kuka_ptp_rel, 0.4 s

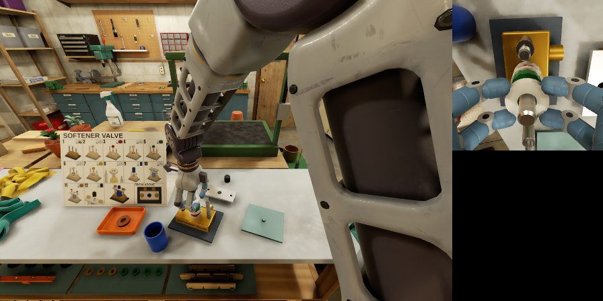R joints -37 24 114 0 42 56, 661 297 112, 0 1 -100, 94 -33 0, 28, tips 18 -23 130, 18 21 131, -18 19 130, -18 -20 130. Torso joints 439. Camera 288 190 551, 84 0 -54, 0 -100 0

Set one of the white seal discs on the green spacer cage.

PTP_REL {A1 0.01, A2 1.52, A3 0.52, A4 0.01, A5 -2.03, A6 -0.02}
GRIP(13.0)
